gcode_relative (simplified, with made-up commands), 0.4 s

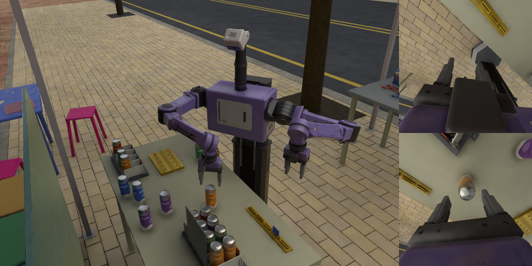R 490 60 157, 0 0 -100, 34 -94 0, 72. L 350 391 227, 0 0 -100, -6 -100 0, 53. Base. Camera 1459 656 1057, -73 -48 -49, -52 85 -6

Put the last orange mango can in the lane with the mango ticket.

T1 G91 G1 X0.5 Y-3.8 Z-17.0 A0.0 B0.0 C-1.5 S72.4
